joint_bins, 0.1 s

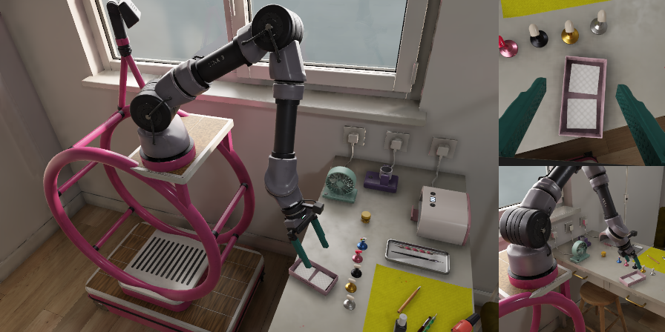R joints -14 55 -29 125 -20 -34 -121, 755 -216 843, 46 -15 -87, -31 -95 0, 80. Camera 909 -921 1694, -35 73 -59, 92 38 -8

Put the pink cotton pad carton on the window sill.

128 132 128 127 131 125 128 255
